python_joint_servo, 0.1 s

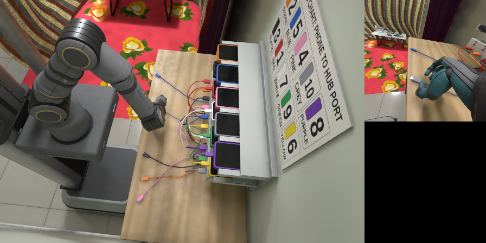R joints -14 30 -13 130 -102 -55 68, 326 159 26, -42 28 -86, 53 85 2, 11, tips 14 23 90, 15 56 92, 6 36 62. Torso joints 528. Base. Camera 459 -325 832, -1 46 -89, 99 10 4
arm.servo_j([-0.250, 0.528, -0.220, 2.272, -1.787, -0.968, 1.189])
arm.gripper.move(0.011)
arm.move_thumb(0.014, 0.023, 0.090)
arm.move_index(0.015, 0.056, 0.092)
arm.move_middle(0.006, 0.036, 0.062)
torso.move(0.528)
base.move(0.000, 0.000, 0.000)

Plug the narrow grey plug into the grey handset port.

arm.servo_j([-0.257, 0.535, -0.206, 2.284, -1.756, -0.952, 1.165])
arm.move_middle(0.006, 0.037, 0.062)
